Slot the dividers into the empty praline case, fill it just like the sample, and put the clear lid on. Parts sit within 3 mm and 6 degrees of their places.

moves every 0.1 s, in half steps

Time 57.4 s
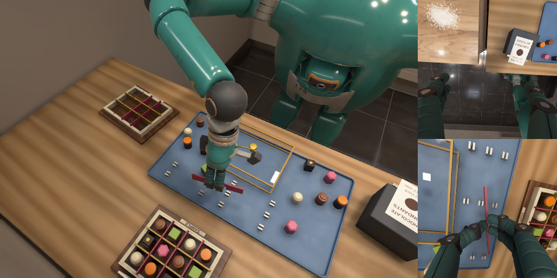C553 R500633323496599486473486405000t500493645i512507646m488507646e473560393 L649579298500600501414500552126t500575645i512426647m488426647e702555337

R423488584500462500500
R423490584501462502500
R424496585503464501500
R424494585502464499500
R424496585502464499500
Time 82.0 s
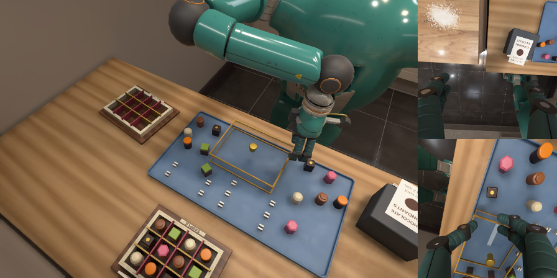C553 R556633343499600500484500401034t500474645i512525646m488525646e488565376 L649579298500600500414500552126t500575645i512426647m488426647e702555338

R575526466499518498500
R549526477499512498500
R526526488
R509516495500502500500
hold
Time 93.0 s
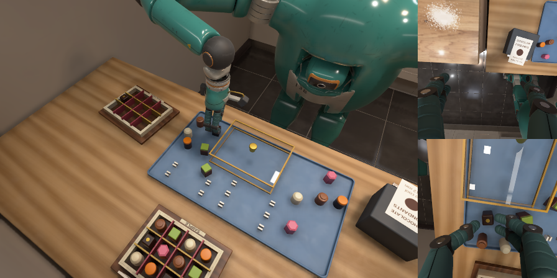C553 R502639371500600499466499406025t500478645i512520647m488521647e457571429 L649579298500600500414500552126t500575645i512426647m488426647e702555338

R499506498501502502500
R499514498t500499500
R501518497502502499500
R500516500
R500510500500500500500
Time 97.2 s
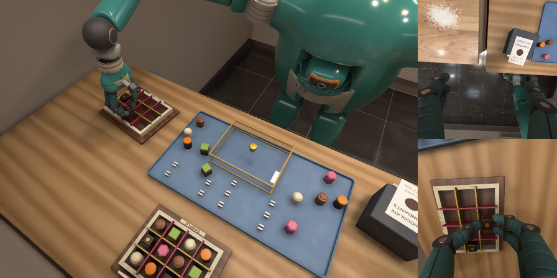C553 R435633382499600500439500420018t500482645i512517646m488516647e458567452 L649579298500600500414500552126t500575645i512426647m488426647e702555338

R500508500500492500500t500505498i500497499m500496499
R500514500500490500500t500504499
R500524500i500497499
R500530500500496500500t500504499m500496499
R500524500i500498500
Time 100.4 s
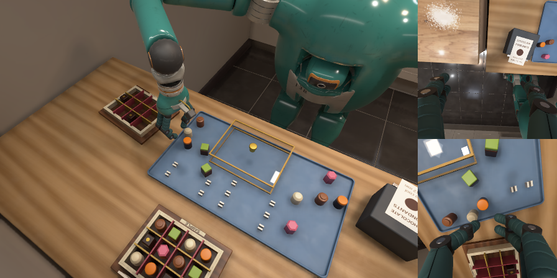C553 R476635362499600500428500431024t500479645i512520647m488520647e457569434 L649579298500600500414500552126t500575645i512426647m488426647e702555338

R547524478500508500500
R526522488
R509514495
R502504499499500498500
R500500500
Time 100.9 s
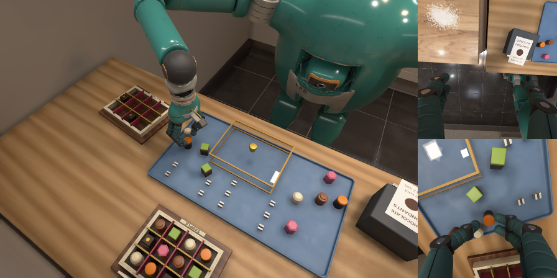C553 R481639359499600500426500433024t500479645i512520647m488520647e457571428 L649579298500600500414500552126t500575645i512426647m488426647e702555338

hold
Ri500501500m500501500
R497508499
R497514499
R497518499
R499516498
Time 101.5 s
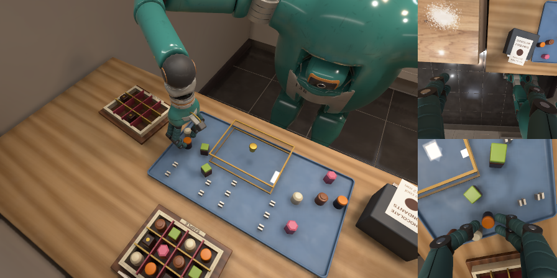C553 R480642359499600500426500433025t500479645i512521647m488521647e457572428 L649579298500600500414500552126t500575645i512426647m488426647e702555338

R500510500
R500504500
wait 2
Rt500505500i500494500m500495500
hold
Rm500495500
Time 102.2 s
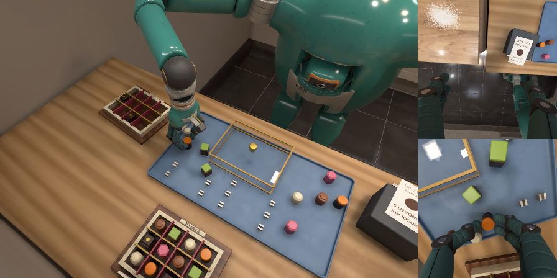C553 R480643359499600500426500433019t500482645i512517647m488518647e457573428 L649579298500600500414500552126t500575645i512426647m488426647e702555338

Rm500495500
Rt500499500i500499500m500494500
Rt500502499i500497499m500498499
Rt500506498i500495498m500497498
Rt500508497i500494498
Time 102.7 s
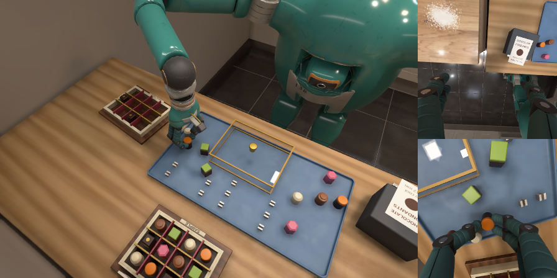C553 R480643359499600500426500433016t500482645i512515647m488515647e457573428 L649579298500600500414500552126t500575645i512426647m488426647e702555338

R500494500i500495499
R500482500m500496499
R496466505t500506498i500495498
R490452515500498500500
R477446533500496500500
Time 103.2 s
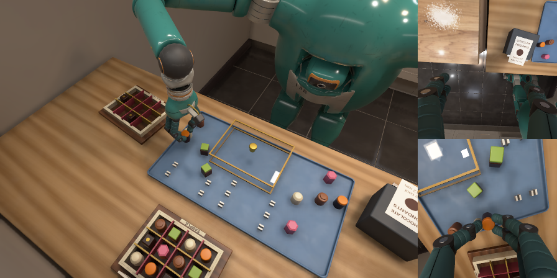C553 R479635361499600500427500432015t500483645i512515647m488515647e457570430 L649579298500600500414500552126t500575645i512426647m488426647e702555338

R461452553500492500500
R450464571500490500500
R445478578500488500500
R443490579502488499500
R443500579502488499500m500495498
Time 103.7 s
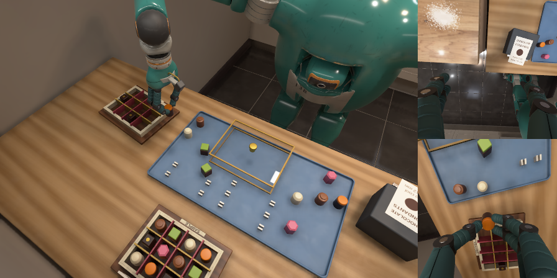C553 R465628380500600500434500425015t500483645i512515647m488515647e459564452 L649579298500600500414500552126t500575645i512426647m488426647e702555338

R448510572500488500500i500494498
R457516563500490500500
R469520544t500507498
R481522524501498502500
R491516509501498502500
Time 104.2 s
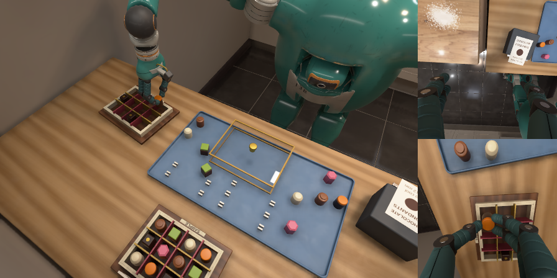C553 R457632393499600500439500421014t500484645i512515647m488515646e463561465 L649579298500600500414500552126t500575645i512426647m488426647e702555338

hold
R500502500m500495498
Rt500508497
Ri500493498
R500504500t500506498i500495498m500496499
R500510500t500505499m500497499
R500520500t500504499i500496499
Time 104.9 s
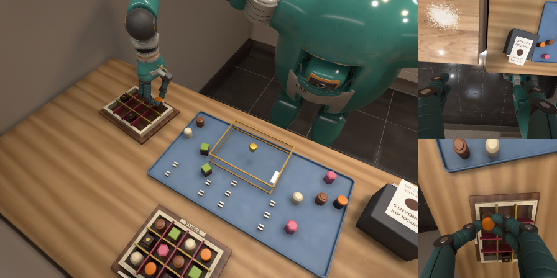C553 R456634393499600500439500421015t500483645i512515647m488515646e463561465 L649579298500600500414500552126t500575645i512426647m488426647e702555338

R499530498t500503499i500497499m500498499
R499532498
R500524500
R500514500t500503499i500497499m500498500
Ri500498499
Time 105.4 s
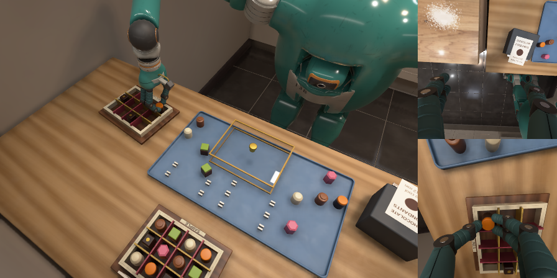C553 R456640393499600500439500421015t500483646i512515647m488515646e462563464 L649579298500600500414500552126t500575645i512426647m488426647e702555338

Rm500499500
hold
hold
Rt500501500i500499500
Rt500499500i500499500m500499500
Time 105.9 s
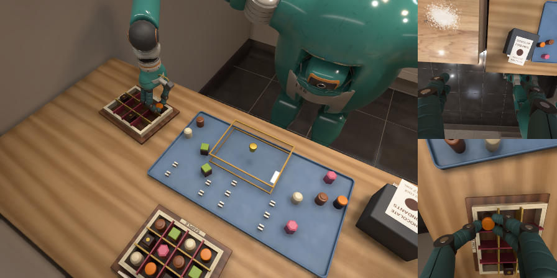C553 R456640392499600500439500421016t500483646i512516647m488516647e462563464 L649579298500600500414500552126t500575645i512426647m488426647e702555338

Rt500498500i500502500m500501500
Rt500498500i500502500m500503500
hold
hold
Ri500501500
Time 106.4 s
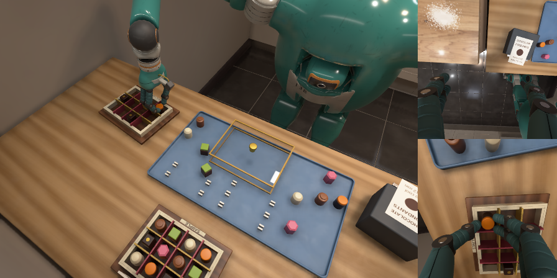C553 R456640392499600500439500421020t500480646i512518647m488518647e462563464 L649579298500600500414500552126t500575645i512426647m488426647e702555338

hold
hold
R500488500
R504476498
R524470485
R549472469
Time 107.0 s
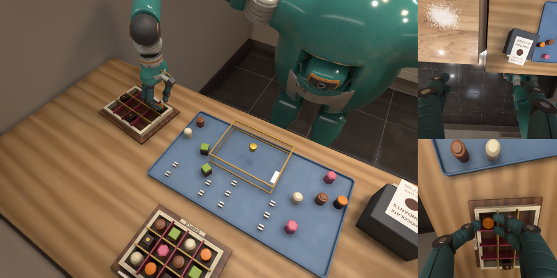C553 R460635390499600500439499421021t500480646i512518647m488518647e462562463 L649579299500600500414500552126t500575645i512426647m488426647e702555338

R572478453500498500500
R583482443e482508439
R590486439502498499500
R593488440502498499500
R594492442500498500500
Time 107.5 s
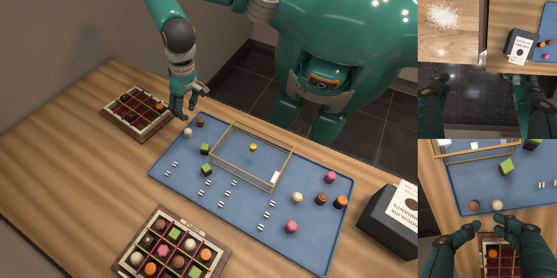C553 R483631375499600501440500420021t500480646i512518647m488518647e458565446 L649579298500600500414500552126t500575645i512426647m488426647e702555338

R591492441
R591492441499498498500e502508401
R593494440e512504393
R593496440500498500500
R593498440500498500500
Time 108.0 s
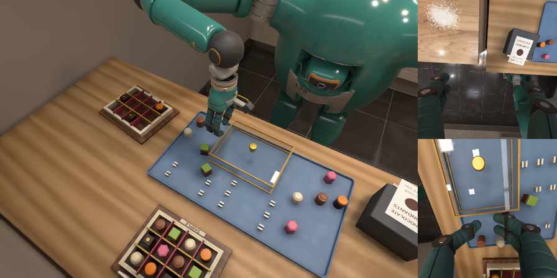C553 R505630361499600501441500419021t500480646i512518647m488518647e459568419 L649579298500600500414500552126t500575645i512426647m488426647e702555338

R591496441
R591498441499498498500
R591500441e550502404
R593500440500498500500e558496406
R593500440500498500500
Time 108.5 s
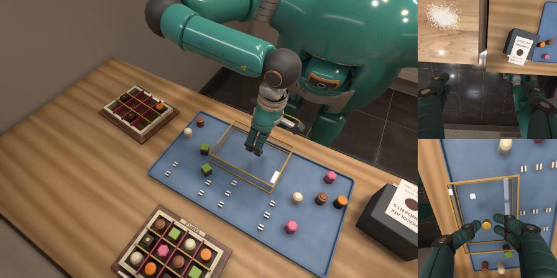C553 R532630343499600501443500418021t500480646i512518647m488518647e472569391 L649579298501600500414500552126t500575645i512426647m488426647e702555338

R592502443
R591502441497498499500
R591506441497496499500
R591508441
R590510444500498500500e591504441
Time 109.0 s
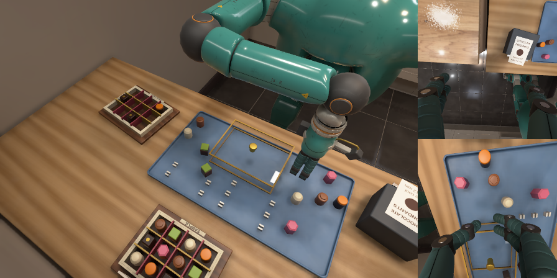C553 R556631328499600501445500417021t500480646i512518647m488518647e493571371 L649579298500600500414500552126t500575645i512426647m488426647e702555337

R589512442e595504448
R590516444e595508457
R579520449497498499500
R565526457
R544528471
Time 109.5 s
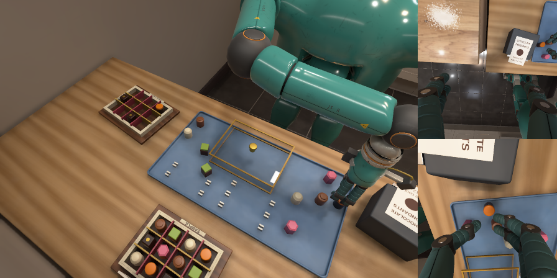C553 R577636314499600501446500416021t500480646i512518647m488518647e518574360 L649579298500600500414500552126t500575645i512426647m488426647e702555337

R524524485
R508514493
hold
hold
hold
R499504498t500498500i500502500m500502500
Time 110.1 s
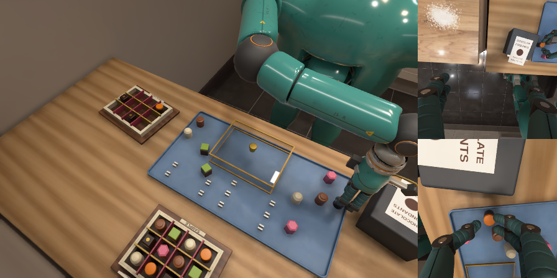C553 R579639313500600500446500416021t500480646i512518647m488518647e522576359 L649579298500600500414500552126t500575645i512426647m488426647e702555337

R498508496
R498514496i500502500
R499518498
R500516500
R500510500
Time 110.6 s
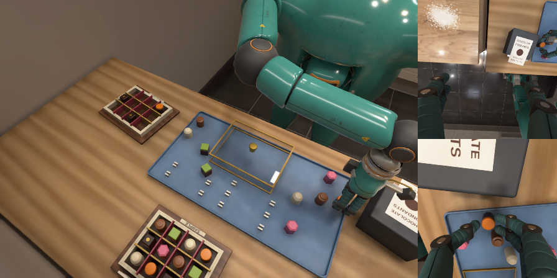C553 R579642312500600500446500416025t500479646i512520647m488520647e522578359 L649579298500600500414500552126t500575645i512426647m488426647e702555337

hold
R500502500
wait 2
Rt500505500i500495500m500495500
Rt500506500i500494500m500494500
Rt500506500
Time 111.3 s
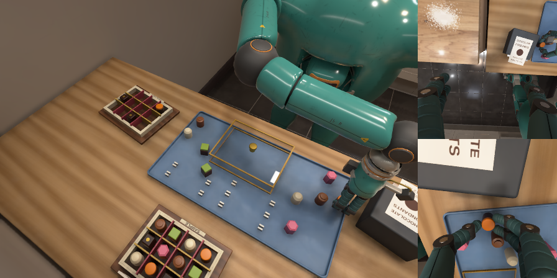C553 R579643312500600500446500416018t500482646i512517647m488517647e522579359 L649579298500600500414500552126t500575645i512426647m488426647e702555337

Rt500501500i500494500m500499500
Rt500504498i500497498m500497498
Rt500507497i500495498m500494498
R500498500t500510496
R500488500t500507497
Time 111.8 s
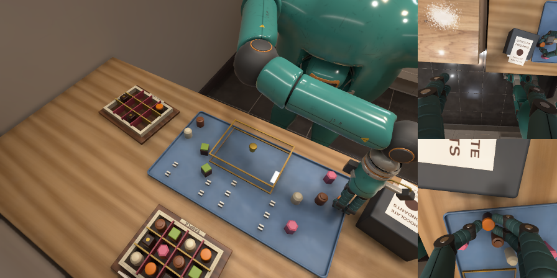C553 R579642312500600500446500416015t500484645i512516647m488516647e522579359 L649579298500600500414500552126t500575645i512426647m488426647e702555337

R496474502500498500500i500495498
R483458507t500506498
R464446518500498500500e460466511
R439448531500496500500e432466521
R417458541502492499500t500507498e414474531
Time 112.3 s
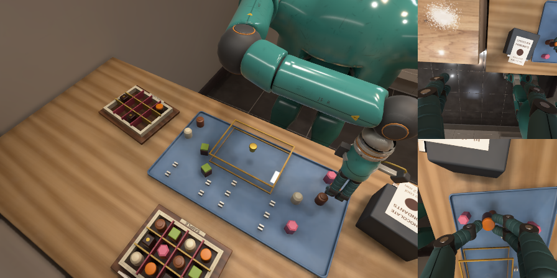C553 R569631317500600500448499415015t500484645i512516647m488516647e513572361 L649579298500600500414500552126t500575645i512426647m488426647e702556337

R407468547502492499500i500494498m500494498e403478544
R403476549500492500500t500508497
R402482549501492502500m500493498
R402488549503492501500t500509497i500493498
R402490549502492499500
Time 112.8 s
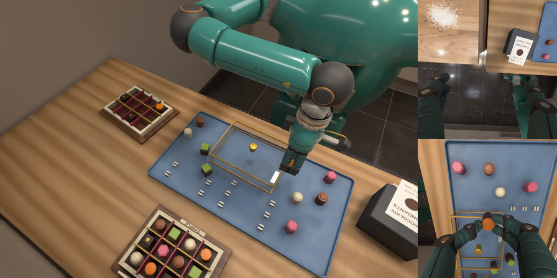C553 R543625330500600500455500411014t500484645i512515647m488515647e488569375 L649579298500600500414500552126t500575645i512426647m488426647e702555338

R402492549502492499500
R400494550501492502500e429492578
R402494549501492502500
R402496549502492499500
R402498549502492499500
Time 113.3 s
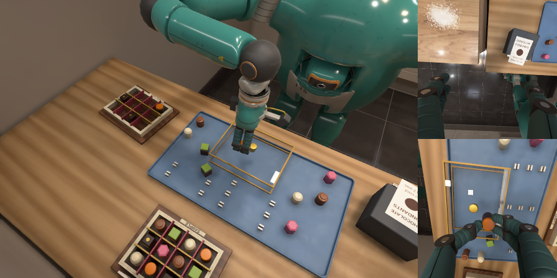C553 R516624344500600500462500408014t500484646i512515647m488515647e469568397 L649579298500600500414500552126t500575645i512426647m488426647e702555338

R400500550501492502500
R402500549501492502500e462494592
R402500549500492500500e470492594
R400502550500492500500e478490592
R400504550501492502500
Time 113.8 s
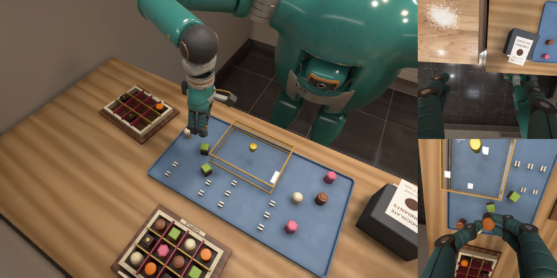C553 R490624357500600500469500405014t500484646i512515647m488515647e459567422 L649579298500600500414500552126t500575645i512426647m488426647e702555338

R402504549501492502500
R402506549500492500500
R402506549500492500500
R402508549500490500500
R402508549500490500500
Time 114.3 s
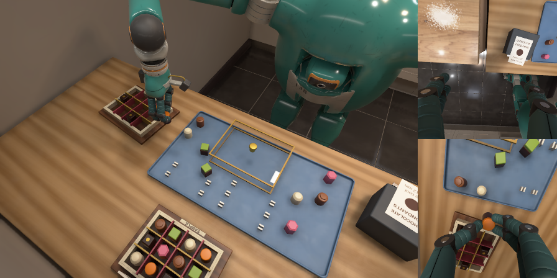C553 R463626371500600500477500403014t500484646i512515647m488515647e457566443 L649579298500600500414500552126t500575645i512426647m488426647e702555338

R402508549501492502500
R400510550501492502500
R402514549501492502500
R403516549500492500500
R413516545500492500500
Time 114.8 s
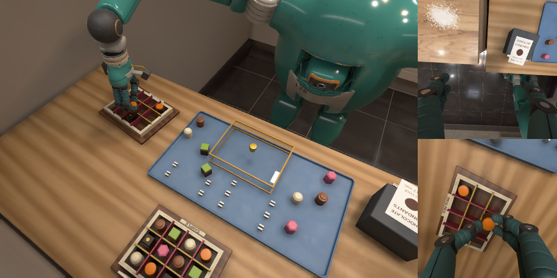C553 R439629383500600500483500401014t500484646i512515647m488515647e459566454 L649579298500600500414500552126t500575645i512426647m488426647e702555338

R424516540501494502500
R446518527501496502500
R467516516
R486510508
R496504502
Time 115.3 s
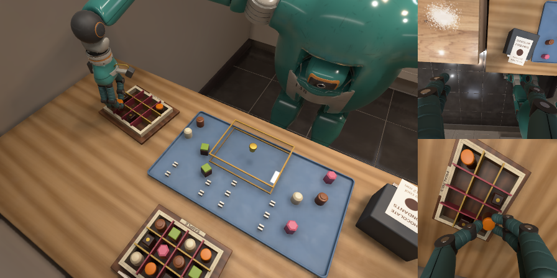C553 R426633389500600501486501401014t500484646i512515647m488515647e459567455 L649579298500600500414500552126t500575645i512426647m488426647e702555338

R500500500498498501500
hold
R500500500500500500500
hold
R500506500t500506498i500495498m500495498
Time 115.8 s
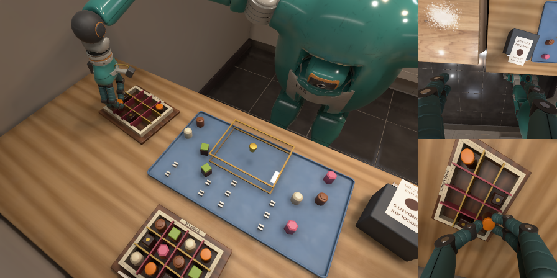C553 R426633389499600500487500401014t500484646i512515647m488515647e459567455 L649579298500600500414500552126t500575645i512426647m488426647e702555338

R502514499t500505498i500496498e501494497
R502526499t500504498m500496498
R499530498t500504499i500497499
R498528501m500497499
R500518500t500504499
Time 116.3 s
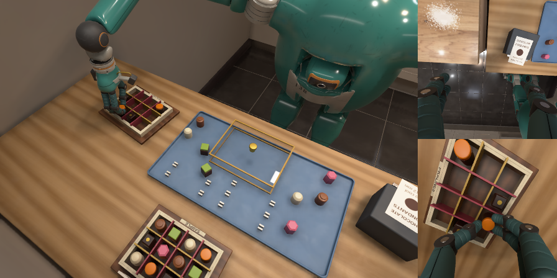C553 R426639389499600500487500401015t500483646i512515646m488515646e459567454 L649579298500600500414500552126t500575645i512426647m488426647e702555338

R500510500i500498499m500498499
hold
Rm500497499
Rt500503499
hold
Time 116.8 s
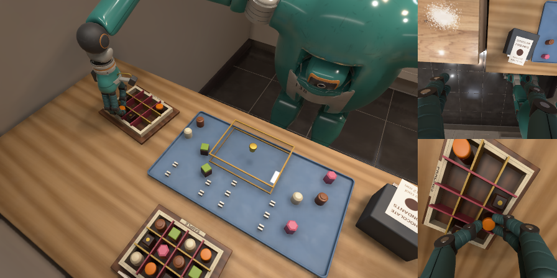C553 R426640389499600500487500401016t500484646i512516646m488516647e459567454 L649579298500600500414500552126t500575645i512426647m488426647e702555338

Rt500502499m500497499
Rt500501500i500499500m500499500
Rt500499500i500501500m500501500
Rt500498500i500502500m500502500
Rt500498500i500502500m500502500
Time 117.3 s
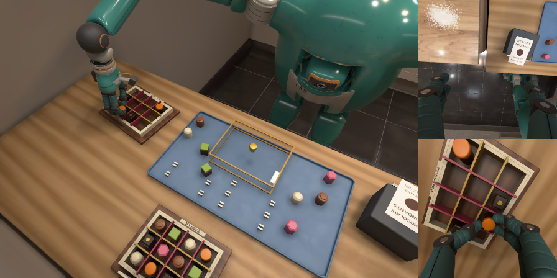C553 R426640389499600500487500401018t500482645i512517646m488518647e459567454 L649579298500600500414500552126t500575645i512426647m488426647e702555338

hold
hold
Ri500502500
Rt500498501
hold
hold
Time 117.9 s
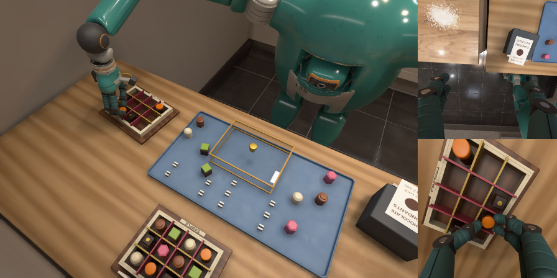C553 R427640389499600500487500401020t500482645i512519646m488518647e459567454 L649579298500600500414500552126t500575645i512426647m488426647e702555338

R501490502t500498501i500499500
R504476500t500497501
R526466490t500499500
R552464478
R578470468
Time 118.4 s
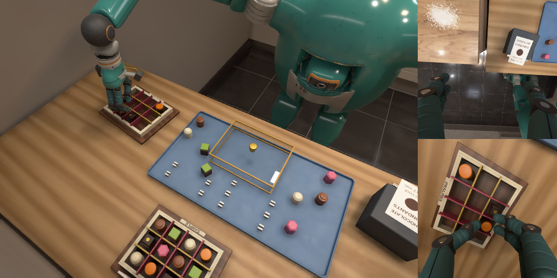C553 R434633386499600500487500401021t500480646i512518646m488518647e459566455 L649579298500600500414500552126t500575645i512426647m488426647e702555338

R593478462
R601484460500500500500
R604486457
R605490458
R603492459
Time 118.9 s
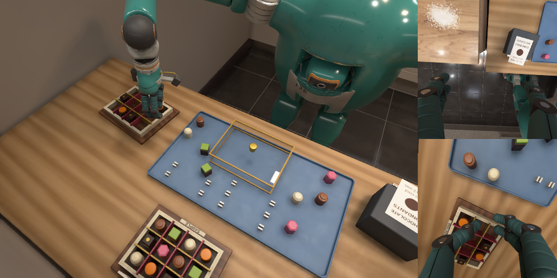C553 R462629376499600500487500401021t500480646i512518646m488518647e458566450 L649579298500600500414500552126t500575645i512426647m488426647e702555338

R602494458e493504447
R605496458e495504437
R605496458e496508431
R605498458e501508422
R605498458
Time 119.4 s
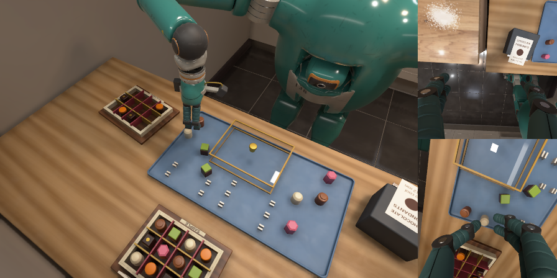C553 R490628364499600500487500401021t500480646i512518646m488518647e457568433 L649579298500600500414500552126t500575645i512426647m488426647e702555338

R605498458
R603498459
R603500459
R605502458500502500500e535502398
R605504458
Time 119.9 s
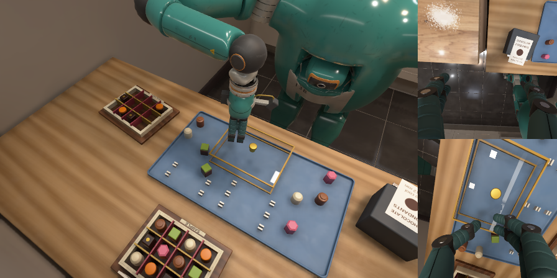C553 R518628353499600500486500401021t500480646i512518646m488518647e463570407 L649579298500600500414500552126t500575645i512426647m488426647e702555338

R605504458
R603506459
R603506459
R603506459
R603508459499500498500e577500424
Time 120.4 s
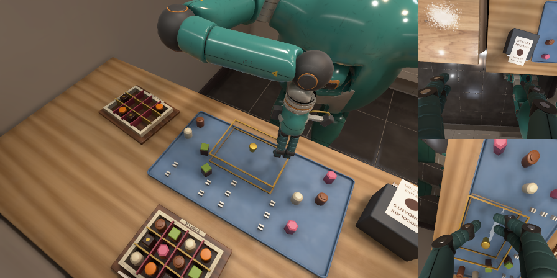C553 R545630342499600500486500401021t500480646i512518646m488518647e480572381 L649579298500600500414500552126t500575645i512426647m488426647e702555338

R603512459
R604516461
R601518460
R590522464
R577526469
